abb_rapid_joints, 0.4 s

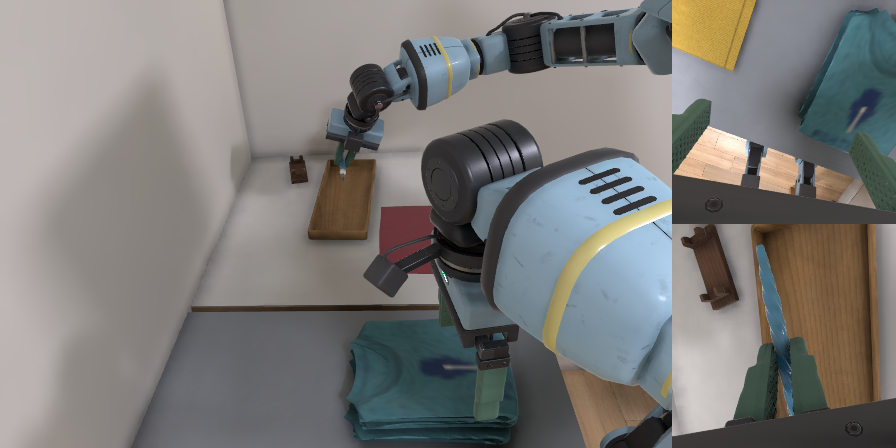R joints 69 67 -59 76 -129 68 -69, 531 -629 87, 28 -38 -88, -94 9 -33, 12. L joints 108 26 -84 96 -90 95 -109, 484 92 229, 0 0 -100, 0 -100 0, 110. Torso joints 468. Base. Camera 621 466 656, -5 -83 -56, -99 11 -8
T_ROB_R: MoveAbsJ [69.2,67.3,-58.5,75.9,-128.5,68.3,-68.7], vmax, fine, tool0;
T_ROB_R: g_MoveTo 11.6;
T_ROB_L: MoveAbsJ [108.0,25.8,-84.3,96.3,-89.9,95.5,-109.5], vmax, fine, tool0;
T_ROB_L: g_MoveTo 110.0;
Set_torso [468.0];
Set_base [0.0,0.0,0.0];

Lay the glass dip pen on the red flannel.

T_ROB_R: MoveAbsJ [67.2,67.7,-60.1,93.2,-128.1,84.2,-55.0], vmax, fine, tool0;
T_ROB_R: g_MoveTo 8.7;
